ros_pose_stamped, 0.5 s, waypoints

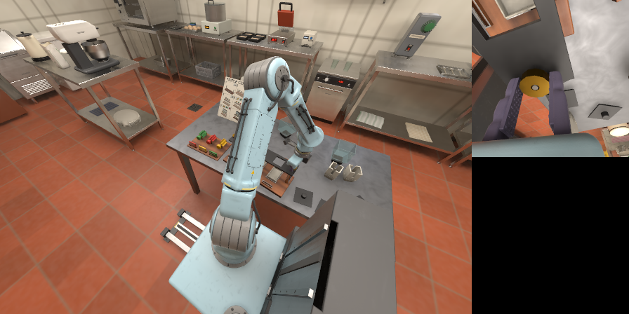R -25 -442 161, 0 0 -100, -23 -97 0, 31. Base. Camera -20 119 778, 34 -55 -76, -85 -52 0
pose: {position: {x: -0.0247, y: -0.4418, z: 0.1611}, orientation: {x: 0.993, y: -0.116, z: 0.002, w: 0.001}}
gripper: {position: 0.0309}
base: {forward: 0.0000, left: 0.0000, turn_left: 0.000}

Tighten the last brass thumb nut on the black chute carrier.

pose: {position: {x: -0.0358, y: -0.4308, z: 0.1630}, orientation: {x: 0.782, y: -0.623, z: 0.001, w: 0.002}}
gripper: {position: 0.0003}
base: {forward: 0.0001, left: 0.0000, turn_left: 0.000}
